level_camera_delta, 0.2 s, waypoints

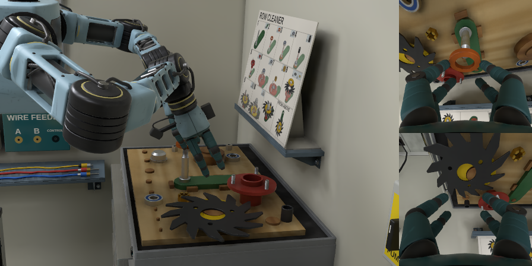R 35 386 1026, 42 91 8, -20 0 98, 56, tips 18 -36 131, 19 36 131, -19 36 131, -19 -36 131. L -8 407 1255, 42 91 -4, 10 0 99, 48, tips 18 31 131, 19 -34 131, -19 -25 131, -19 26 131. Base. Camera 563, 1 30 95, 100 -4 0

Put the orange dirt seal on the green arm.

R500500500500500500501t500500500i500500500m500500500r500500500 L500544500500500500485t500496499i500506499m500500500r500500500
